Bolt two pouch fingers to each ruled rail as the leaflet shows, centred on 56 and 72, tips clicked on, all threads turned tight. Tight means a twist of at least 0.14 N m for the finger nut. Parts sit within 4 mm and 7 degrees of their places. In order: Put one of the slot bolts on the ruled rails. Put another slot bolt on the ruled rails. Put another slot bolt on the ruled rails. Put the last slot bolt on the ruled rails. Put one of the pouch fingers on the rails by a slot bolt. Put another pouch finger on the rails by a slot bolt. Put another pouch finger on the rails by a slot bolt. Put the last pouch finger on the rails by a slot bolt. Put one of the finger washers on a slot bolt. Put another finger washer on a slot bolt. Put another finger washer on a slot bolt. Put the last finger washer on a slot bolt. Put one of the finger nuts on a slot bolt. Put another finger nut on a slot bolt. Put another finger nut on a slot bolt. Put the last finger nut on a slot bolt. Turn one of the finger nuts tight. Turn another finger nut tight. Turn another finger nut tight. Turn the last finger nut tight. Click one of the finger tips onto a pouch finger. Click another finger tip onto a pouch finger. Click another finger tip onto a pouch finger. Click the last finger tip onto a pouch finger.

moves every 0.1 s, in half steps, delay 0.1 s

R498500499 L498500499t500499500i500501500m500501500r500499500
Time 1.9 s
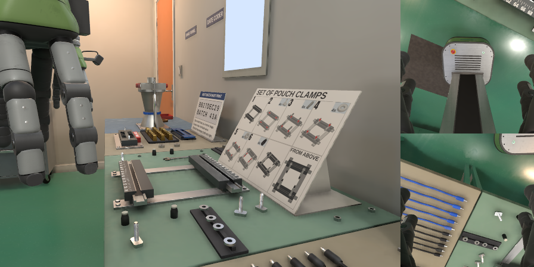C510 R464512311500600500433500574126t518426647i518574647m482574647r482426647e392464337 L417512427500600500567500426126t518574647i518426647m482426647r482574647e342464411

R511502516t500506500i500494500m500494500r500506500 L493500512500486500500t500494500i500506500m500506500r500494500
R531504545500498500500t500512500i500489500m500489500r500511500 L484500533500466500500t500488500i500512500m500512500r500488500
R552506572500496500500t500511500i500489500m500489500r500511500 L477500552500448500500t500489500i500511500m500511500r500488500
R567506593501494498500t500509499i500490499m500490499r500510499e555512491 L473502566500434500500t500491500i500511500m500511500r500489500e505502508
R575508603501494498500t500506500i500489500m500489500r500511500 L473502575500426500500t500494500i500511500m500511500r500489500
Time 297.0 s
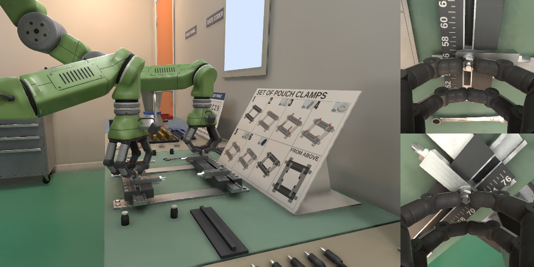C510 R460552406500600500447500415008t519487631i518511631m482506630r482494630e403502353 L504553464500600500403500476009t518513631i518488630m482494629r482506629e426486453

R512502508500610500500e521494518 L512500496500608500500
R513502505500612500500e519496517 L511498493500608500500
R516502502500612500500 L510498491501608498500
R516502497500610500500 L508498488501608498500
R515502495501610498500 L505498485500608500500
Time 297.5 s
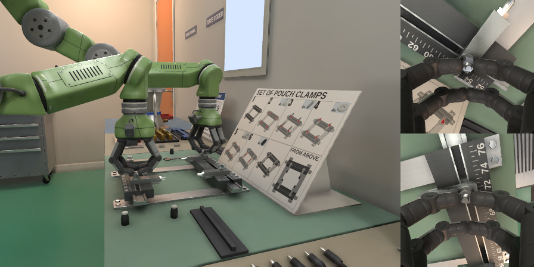C510 R463552408500600499401500489008t519487631i518511631m482506630r482494630e406500356 L507553464500600500419500559009t518513631i518488630m482494629r482506629e430481453

R513502492501612498500 L502500484500608500500
R512502489501612498500 L500500483500606500500
R509502486500610500500 L495498483501606498500
R506502483500610500500 L493498483501608498500
R504502482501610498500 L489500483500608500500
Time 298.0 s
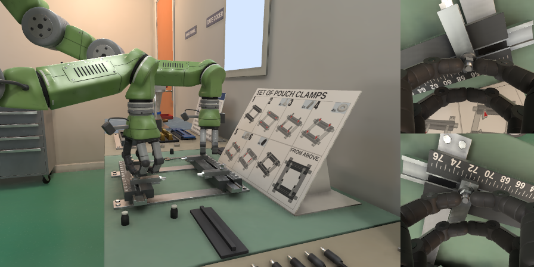C510 R467552407500600499437501578008t519487631i518511631m482506630r482494629e408497356 L509553460500600500503500600009t518513631i518488630m482494629r482506629e432478451

R500502481501612498500 L486500485500608500500
R496502482501612498500e499498497 L485500488500608500500
R493502483500610500500 L482500490500608500500
R491502484500610500500 L481500493500608500500
R486502485500610500500 L480500495500608500500
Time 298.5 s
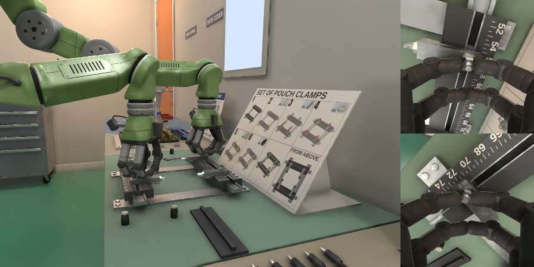C510 R468552402500600500541500591008t519487631i518511631m482506630r482494629e406494354 L507553456500600500589500545009t518513631i518488630m482494629r482506629e429479449

R483502488501610498500 L479500499500608500500
R482502491501610498500 L480500502500608500500
R480502495500612500500 L481500506500606500500
R479502499500612500500 L482500509500606500500
R480502502498610499500 L483500511500608500500
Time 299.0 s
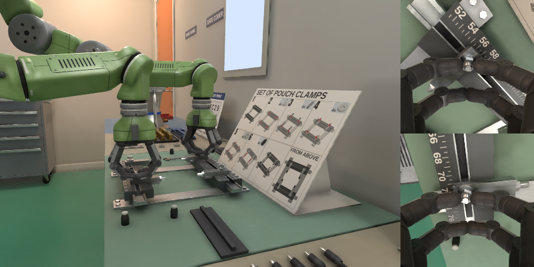C510 R464552399500600500599500514008t519487631i518511631m482506630r482494629e402490352 L502553456500600500588500452009t518513631i518488631m482494629r482506629e425480449

R482502504498610499500e505494504 L487500512500608500500e504482508
R482502509500612500500 L488500515500608500500
R483502511501610498500 L490500516500608500500
R486502514501610498500 L495500515500608500500
R491502514500604500500t500507497i500486491 L497500514500602500500
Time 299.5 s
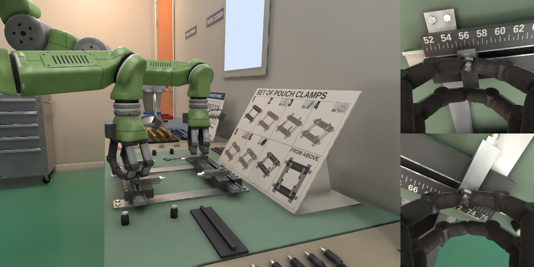C510 R461552400500600500572500431008t519487631i518511631m482506630r482494629e400487350 L500553459500600500519500402009t518513631i518488631m482494629r482506629e423477450

R493502513500590500500 L498500512500586500500
R497502509500564500500 L499500508500562500500
R498502506500532500500 L497500503500532500500
R497502501500510500500 L496500501
hold
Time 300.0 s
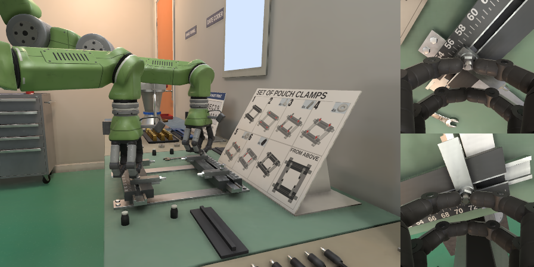C510 R459552403500600500504500400008t519487631i518511631m482506630r482494629e401484351 L501552462500600500446500416009t518513630i518488631m482494629r482506629e424475452

hold
Rt500504498i500491495m500495497r500505497 Lt500496498i500507496m500506497r500494497
Rt500501500i500498500m500499500r500501500 Lt500499500i500501500m500501500r500499500
Rt500499500i500501500m500501500r500499500 Lt500501500i500499500m500499500r500501500
Rt500498500i500502500m500502500r500498500 Lt500502500i500498500m500498500r500502500
Rt500497500i500503500m500502500r500498500 Lt500503500i500498500m500498499r500502499
Rt500497500i500503500m500503500r500497500 Lt500503500i500497500m500497500r500503500
Rt500494500i500507500m500510500r500490500 Lt500506500i500493500m500490500r500510500
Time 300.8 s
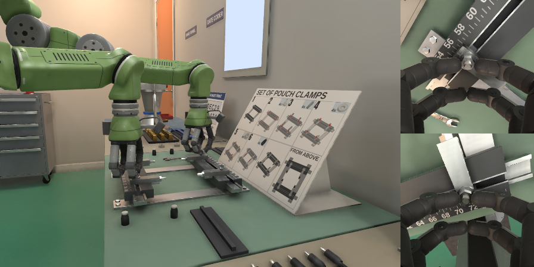C510 R459552403500600500503500400012t519485631i518513632m482508630r482492630e401484351 L501553463500600500446500416013t518515630i518486631m482492630r482508630e424475452

R498498499t500496500 Lt500503500i500495500m500491501r500510501
Rt500499500i500504499 Li500498500m500493501
Rr500496501
Lm500498500
Lm500499500
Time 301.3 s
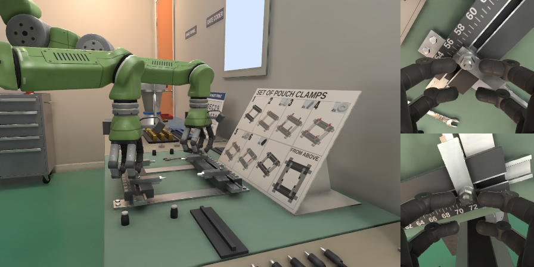C510 R459552404500600500503500400021t519481631i518519631m482518630r482482631e401484351 L501553463500600500446500416022t518519630i518481631m482482630r482518630e424475452

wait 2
R498500499500490500500 L496498499500490500500
R498500495500466500500 L494498494500464500500
R500500489500440500500 L493498489500434500500
R503500486500414500500 L493500485500408500500
R505500485500400500500 L495500483500392500500
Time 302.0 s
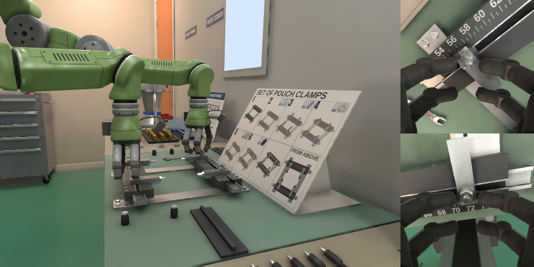C510 R459552403500600499526499403021t519482631i518519631m482518630r482482631e401484351 L500552461500600500469500405022t518519630i518481631m482482630r482518631e424476451

R507500486500394500500 L498500482500386500500
R510500489500392500500e510522508 L502498482500384500500e512502496
R511500493500392500500e513524511 L505500485500384500500e513494498
R513502494500392500500e511512510 L507500486500384500500e522498497
R514500496500392500500 L510498489500384500500
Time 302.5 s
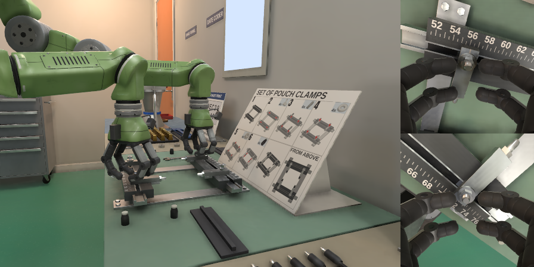C510 R461552400500600500590500455021t519482631i518519631m482518630r482482631e401489350 L501553458500600500555500417022t518519630i518481631m482482630r482518631e424479449

R513500500499392502500 L512498491500384500500
R513498505500392500500 L514498496500384500500
R513500507500392500500 L515500501500384500500
R511500510500392500500 L513498505500384500500
R509500512500392500500 L511498506500384500500
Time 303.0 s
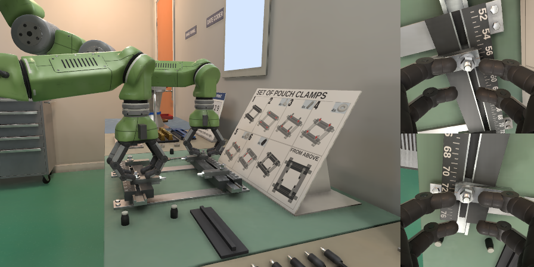C510 R466552400500600500582500557021t519482631i518519631m482518630r482482631e403491353 L505553456500600500599500517022t518519630i518481631m482482630r482518631e428479449

R506502513500392500500 L509498510500384500500
R503502516500392500500 L506498513500384500500
R500500517500392500500 L504498514500384500500
R497498516500392500500 L501498515500384500500
R493500514500392500500 L497498516500384500500
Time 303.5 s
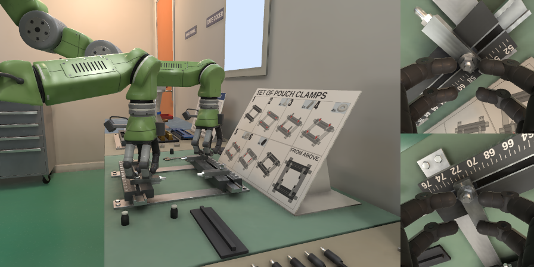C510 R468552404500600500498500600021t519482631i518519631m482518630r482482631e407494355 L509553458500600500534500594022t518519630i518481631m482482630r482518631e431479450

R489500513500392500500 L494498517500384500500e509490510
R487500512500392500500 L490498518500386500500
R486500510500400500500 L486498514500392500500
R487500508500416500500 L486500510502408501500
R490500505500438500500 L487500506502434501500
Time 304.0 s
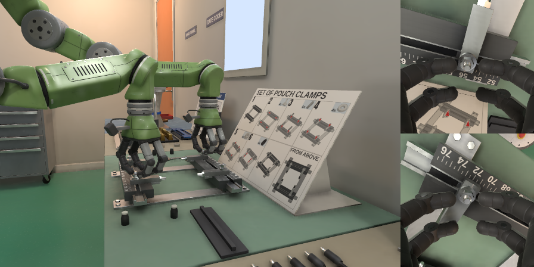C510 R466552407500600499417500556021t519482631i518519631m482518630r482482631e407496356 L508552463500600500437500578022t518519630i518481631m482482630r482518631e430480452

R493500502500468500500 L491500501500466500500
R496500499
hold
hold
R499502497500506500500t500505500i500496500m500496501r500505500 L496498501500494500500t500495500i500505499m500504500r500496500
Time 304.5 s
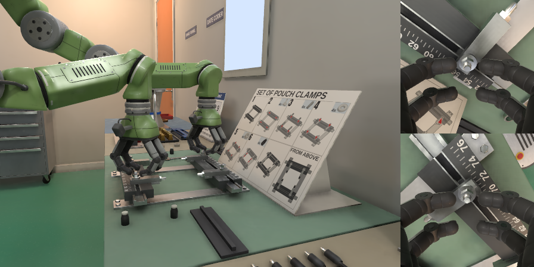C510 R465552408500600499405500530021t519482631i518519631m482518630r482482631e407497356 L507553464500600500417500555022t518519630i518481631m482482630r482518631e430482453

R499504497500510500500t500506500i500495500 L497500503501490498500i500506499m500505500r500495500
R499504497500508500500i500495500m500495500r500505500 L497500503501492498500t500495500r500495500
Rt500503500i500495500m500495500r500505500 Lt500497500i500505500m500505500r500495500
Rt500503500i500495500m500495500r500505500 Lt500497500i500505500m500505500r500495500
Rt500498500i500499500m500495500r500505500 Lt500502500i500499500m500505500r500495500
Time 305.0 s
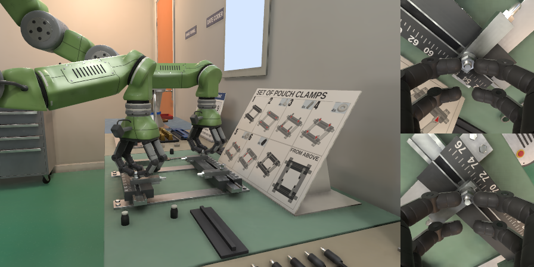C510 R465553408500600499406500535011t519487631i518514631m482513631r482487631e407497356 L507553464500600500414500551011t518513631i518487630m482487630r482513631e429482453

Ri500501500m500495500r500505500 L494498498i500499500m500505500r500495500
R498500499m500495500r500505500 Lm500505500r500495500
R498498499t500506497i500491496m500493496r500507496 L496498499t500499500i500501500m500502500r500498500
R498498499502502501500t500516490i500476484m500480484r500520484 L496498499500502500500t500489494i500516490m500513490r500486490
R499500497501510498500t500522484i500468473m500472472r500528472 L496498499500508500500t500479486i500529478m500526477r500474477
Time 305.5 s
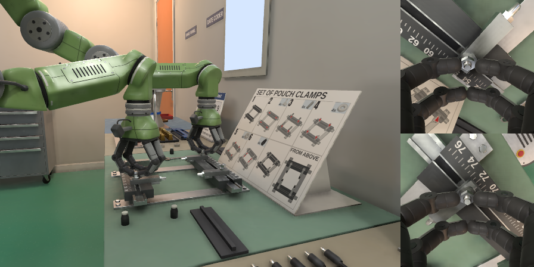C510 R465553408500600499406500535010t519487630i518513631m482506631r482494631e407497356 L507553464500600500414500551013t518515631i518486631m482493631r482507631e429482453

R501500498501516498500i500469474m500473475r500527475 L496498499500518500500t500477482i500533471m500531470r500469469
R501500496500524500500t499521484i500468472m500472475r500528475 L499498497500528500500t500477482i500533470r500470471
R501500496500530500500t498522484i500467472 L499498496500534500500t500476481i500535468m500531471r500469470
R501500496500532500500t499522483i500466471m500472474r500529474 L499500496500536500500t500476480i500536466m500532470r500468469
R501502496500534500500i500466469m500471473r500529473 L499500496500536500500t500476479i500536465m500532469r500468468
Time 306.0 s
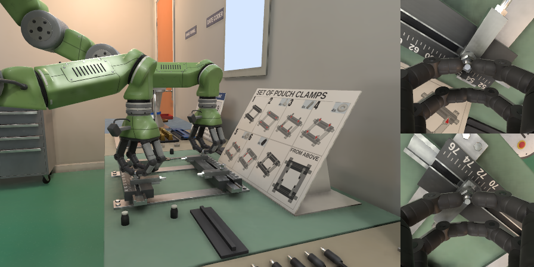C510 R466552407500600500413500550008t518489630i518513631m482505629r482495629e407496356 L508552464500600500425500566007t518511630i518488631m482495629r482505629e430481453

R503502497500534500500t502523481i500465468r500530472 L500500494500536500500
R503502497500532500500 L500500494500536500500
R501502498500532500500t502523480i500464466m500470471r500530471 L498500493500536500500
R503504499500534500500i500463464m500469470r500531470 L498500493500536500500
R503504499501534498500 L498500493500536500500
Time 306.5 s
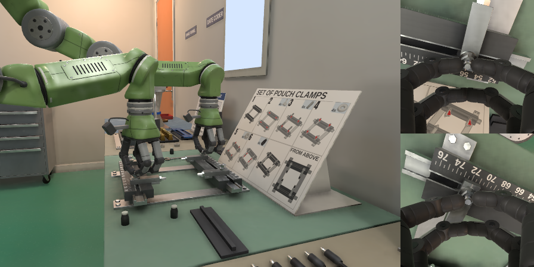C510 R466552406500600499429500571007t516490630i518513632m482505629r482495629e407495356 L509552462500600500447500585007t518511631i518488631m482495629r482505629e432479452

R503504499501534498500t503523479i500463462m500469469r500531468 L496500494500536500500
R503504499502528501500 L496500494500532500500
R503504499502522501500 L495502496500524500500
R500504500501514498500 L494502498500514500500
R500504500
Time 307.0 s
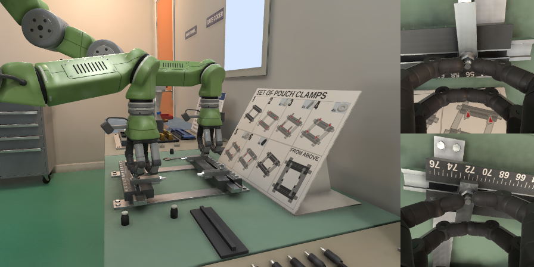C510 R467552406499600500452500588007t516490630i518513632m482505629r482495629e407494356 L509552461500600500476500597007t518511631i518488631m482495629r482505629e432479452

hold
hold
R500504500500510500500i499463462r500532468 L494500498500508500500
R501504498500520500500i499463462 L495500496500520500500
R501504496500528500500i499463462 L496502494500528500500
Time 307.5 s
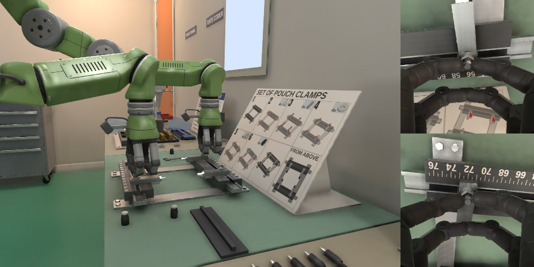C510 R467552405500600500457500590007t516490630i518513632m482505629r482495629e407494356 L509552461500600500480500598007t518511631i518488631m482495629r482505629e432479451

R501504496500534500500i498463462 L496502494500534500500
R501504496500538500500i498463462m500468468 L494500494500538500500
R501504496501538498500i498463462 L494500494500538500500
R502504494501538498500i498463462 L494502494500538500500t500475478i500536464m500532468r500467467
R500504494500540500500i498463462 L494502494500538500500
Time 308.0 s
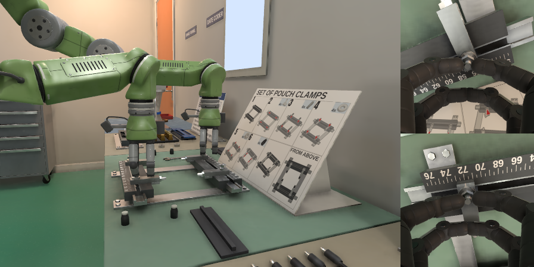C510 R467552404500600500484500599007t516490630i518513632m482505629r482495629e407493355 L509552459500600500510500600007t519511631i518488631m482495629r482505629e432478451

R500504494500540500500i498463462 L494502494500538500500
R499504496500538500500i498463461 L491502495500536500500
R499504496499532497500i498463461 L493502495500532500500
R499504496499526497500i498463461 L493502495500526500500
R501504498500516500500i498463461 L494502498500516500500
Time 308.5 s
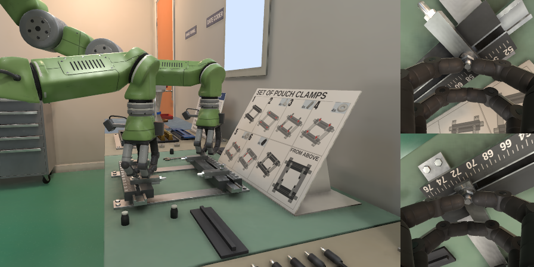C510 R467552403500600500516500599007t516490630i518513632m482505629r482495629e406492355 L509552458500600500540500592007t518511631i518488631m482495629r482505629e432478450

R501504498500508500500i498463461
Rt503523479i497463461
Ri497463461
R500504500500504500500i497463461 L494502500500504500500
R501504498500510500500i497463461 L494502498500512500500
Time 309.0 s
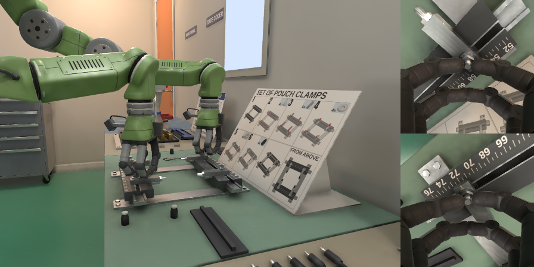C510 R467552403500600500522500598007t516490630i518513632m482505629r482495629e406492355 L509552458500600500545500589007t518511631i518488631m482495629r482505629e432478450

R501504496500518500500i497463461 L492502497500520500500
R499504496501528498500i497463461 L493502495498528499500
R500504494499536497500i497463461 L491502495498534499500
R498504493498538499500i497463461 L491502495500538500500
R498504493500540500500t505523479i496463461 L491502495500540500500
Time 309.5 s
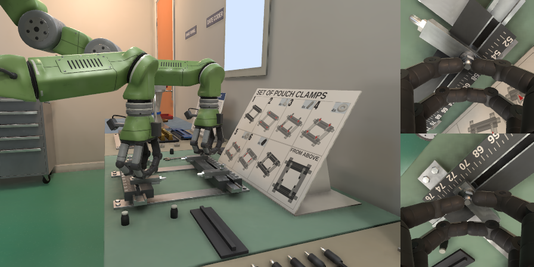C510 R467552402500600500539500592007t515490630i518513632m482505629r482495629e405491354 L508552457500600500560500580007t518511631i518488631m482495629r482505629e431478450

R498504493501540498500i496463460 L491502495500540500500
R498504493501540498500t505523478i496463460 L491502495500540500500
R498504493501540498500i496463460 L491504495500540500500
R498504493500540500500i496463459e503504503 L491504495500538500500
R498504493498534499500i496463460 L492504497500532500500
